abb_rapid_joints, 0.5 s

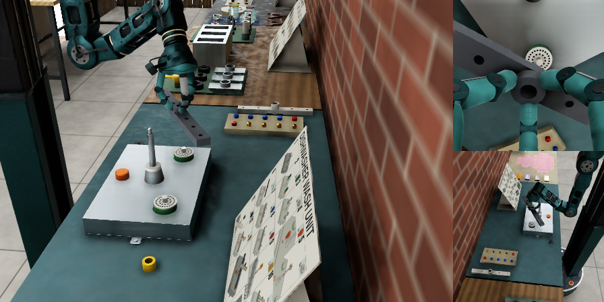R joints 21 -5 130 -32 -97 -141, 322 -156 1025, -1 -2 -100, -30 95 -1, 27, tips 0 -22 152, 18 11 152, -19 11 152. Torso joints 839. Base. Camera 335 -1260 1504, 9 87 -49, 99 -10 0
MoveAbsJ [20.5,-4.8,130.4,-31.9,-97.1,-140.6], vmax, fine, tool0;
g_MoveTo 26.6;
Set_thumb [0.0,-21.7,151.7];
Set_index [18.4,10.6,151.6];
Set_middle [-19.0,10.9,151.9];
Set_torso [839.4];
Set_base [0.0,0.0,0.0];

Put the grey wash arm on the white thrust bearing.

MoveAbsJ [37.8,-2.5,134.5,-35.7,-105.5,-138.5], vmax, fine, tool0;
g_MoveTo 11.6;
Set_thumb [0.0,7.7,134.0];
Set_index [-17.4,-10.2,123.9];
Set_middle [17.1,-10.1,124.0];
